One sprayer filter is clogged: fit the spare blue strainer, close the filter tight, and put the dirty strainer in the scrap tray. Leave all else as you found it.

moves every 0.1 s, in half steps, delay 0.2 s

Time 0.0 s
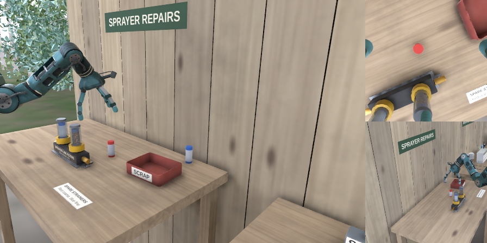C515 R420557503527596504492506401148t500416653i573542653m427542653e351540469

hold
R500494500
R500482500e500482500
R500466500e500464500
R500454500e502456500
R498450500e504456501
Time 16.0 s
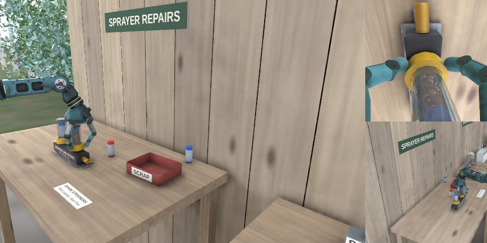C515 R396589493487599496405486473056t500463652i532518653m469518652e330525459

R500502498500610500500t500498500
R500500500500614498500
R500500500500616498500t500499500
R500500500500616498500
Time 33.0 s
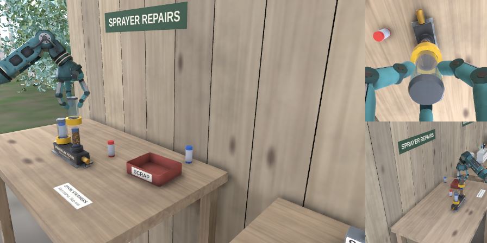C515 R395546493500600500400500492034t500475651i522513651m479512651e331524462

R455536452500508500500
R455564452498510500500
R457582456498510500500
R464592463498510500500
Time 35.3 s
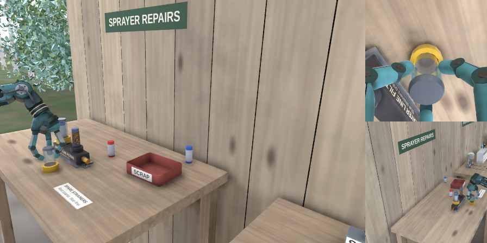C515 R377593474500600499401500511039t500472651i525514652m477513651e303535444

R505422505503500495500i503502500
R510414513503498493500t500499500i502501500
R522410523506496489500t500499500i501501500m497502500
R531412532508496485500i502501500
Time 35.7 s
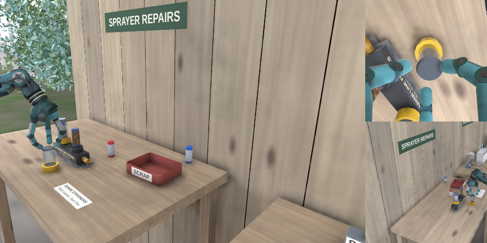C515 R379577476503600501401503510045t500468651i527516652m474515651e304535444

R536416539510494482500t500498501m497502501
R539422543510494482500t500498501i502501501
R543440546510496482500
R543462546508496485500
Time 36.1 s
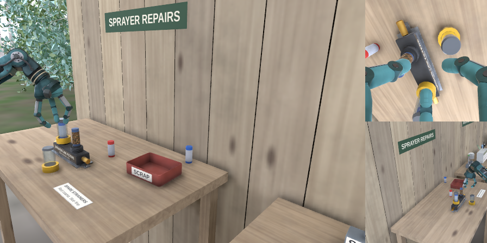C515 R387559484516598508401515507050t500467652i529517652m471517652e310534449

R536504537508496487500
R524546527506496487500
R512576514504496489500
R503588504503498493500
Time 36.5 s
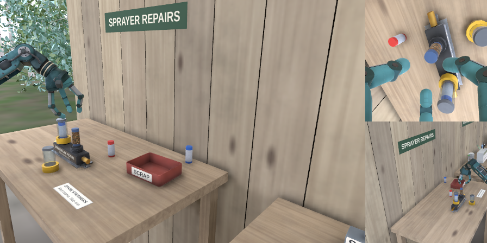C515 R395559493526596514403525505051t500466652i530517653m471517652e312533451

R500576498
R498554500
R500530500
hold
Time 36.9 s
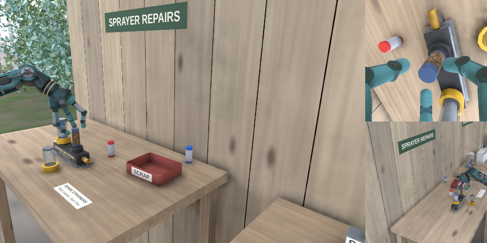C515 R395574493528595515404528505051t500466652i530517653m471517652e309534448

hold
hold
hold
Rt500503500i497498500m502499500
Rt500508500i492496500m507496500
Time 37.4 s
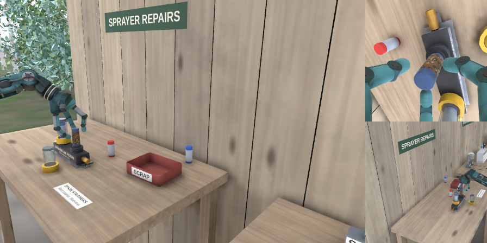C515 R396576493528595515404528505051t500466652i530517653m471517652e308534448

Rt500512500i489494500m510494500
Rt500512500i489494500m510494500
Rt500512500i489493500m511494500
Rt500502499i496498498m503498499
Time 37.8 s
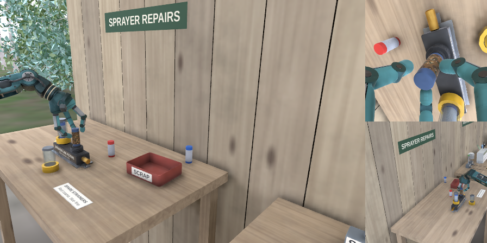C515 R396576493528595515404528505034t500476652i522513653m478513653e308534448

Rt500505497i492495495m507496496
Rt500509495i487492492m512493493
R500496500t500511495i486492493m514492493
R500478500
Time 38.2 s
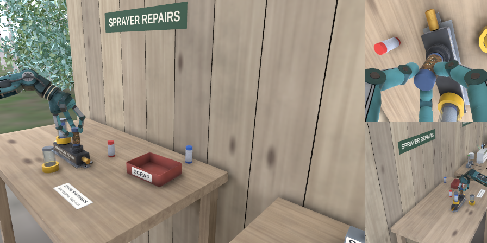C515 R395576493528595515404528505025t500480652i518510653m482511653e308534448

R502456498t500507497i490494495m510494495
R513438482502504500500
R527434462500510500500
R542448439500516500500
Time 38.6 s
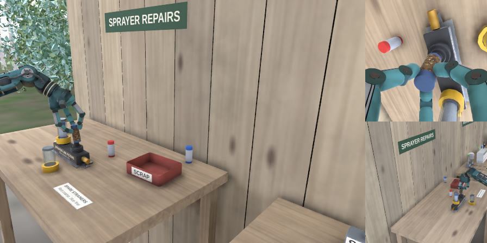C515 R396569493529595515404528505023t500481652i517510652m482510652e310534449

R555468421500518500500
R560484412498520502500
R560496412498522500500
R560504412500522498500
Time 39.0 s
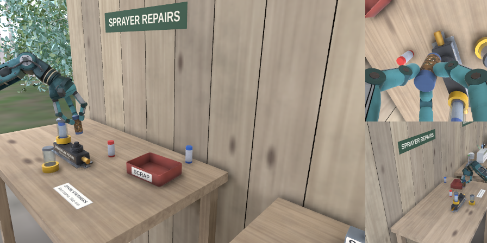C515 R406559478530595512405528517023t500481652i517510652m482510652e317532448

R560510412500524498500t500508497i488493494m512493494
R560516414500524498500i489493495m511493495
R558522415500524498500t500509496i487492493m513493493
R556526415500524498500t500510495i486491492m514492492
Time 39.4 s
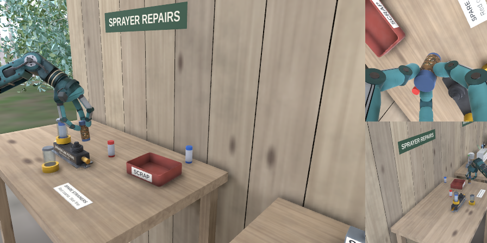C515 R419561459532595507410528533023t500481652i517510652m482510652e325530445

R556530417498522498500i485491492m515491492
R557538419500520498500t500510495
R551546424500518498500
R538552442500512498500
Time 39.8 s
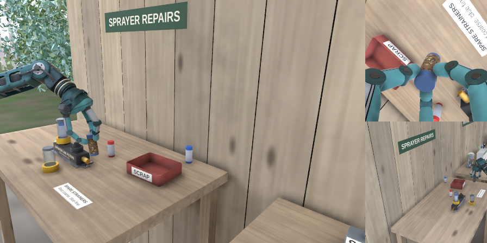C515 R432567440533595501417528548022t500482651i517510652m483510652e335525441

R525550464499508496500
R510532484
R502510498
Rt500508497i487492494m512493494
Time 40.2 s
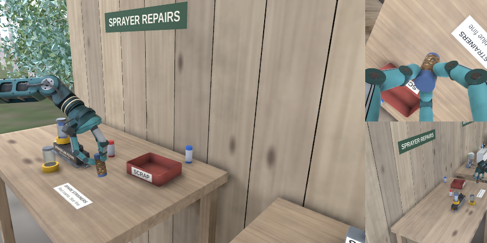C515 R440578428534594499422529555022t500482651i517510652m483510652e340522438

Rt500506498i490494495m510494495
hold
B507500500
B520500499
